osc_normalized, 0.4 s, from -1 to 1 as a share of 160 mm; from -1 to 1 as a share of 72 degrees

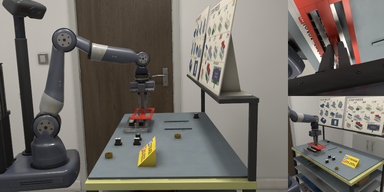R 484 54 98, 1 0 -100, 98 -22 0, 11. Base. Camera 351 -1225 342, 11 98 -15, 99 -11 -4

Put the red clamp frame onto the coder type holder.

[-0.156, 0.037, -0.081, -0.003, -0.005, 0.029, 0.88, 0.000, 0.000, 0.000]
